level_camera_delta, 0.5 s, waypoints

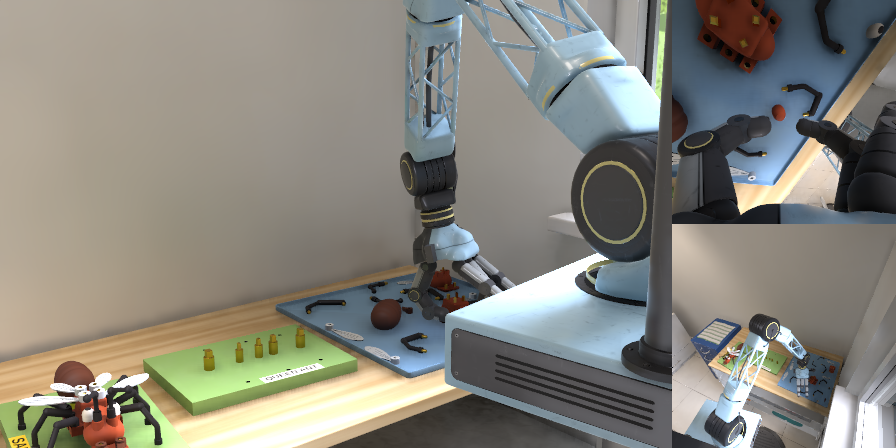R 213 535 1494, 19 98 -11, 85 -22 -48, 30, tips 0 -28 158, 30 124 157, 0 26 160, -30 124 157. Camera 1361, 0 23 97, 100 2 0

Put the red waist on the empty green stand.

R501536501500500501499t500500500i500500500m500499500r500500500
